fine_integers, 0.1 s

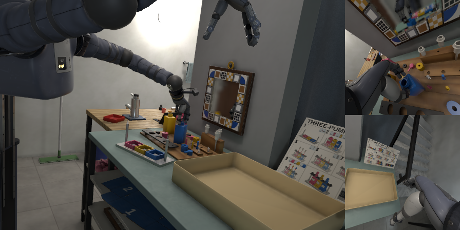R 611 -151 507, 0 0 -100, 100 0 0, 96, tips 15 -12 123, 21 106 124, 4 106 125, -13 107 122, -28 104 102. L 545 452 122, 0 0 -100, -46 -89 0, 39, tips 15 -20 124, 23 -74 125, 6 -74 125, -10 -40 66, -21 -39 59. Base. Camera 488 -904 456, 0 98 -22, 99 2 12
61138,-15100,50703,-22210,-22217,13,9600,1496,-1204,12306,2111,10565,12424,396,10633,12532,-1253,10668,12163,-2814,10435,10223,54515,45156,12221,30489,-7421,-15,3875,1515,-2002,12398,2345,-7385,12520,607,-7369,12482,-1000,-4003,6636,-2104,-3903,5924,0,0,0

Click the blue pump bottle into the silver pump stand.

61101,-15088,50702,-22210,-22218,8,9600,1492,-1200,12307,2112,10562,12425,393,10631,12533,-1256,10666,12164,-2816,10434,10224,54499,45183,12247,30497,-7423,-8,2808,1515,-2802,12398,2345,-6585,12520,607,-6569,12482,-1012,-4028,6617,-2155,-3894,5891,-3,0,-3
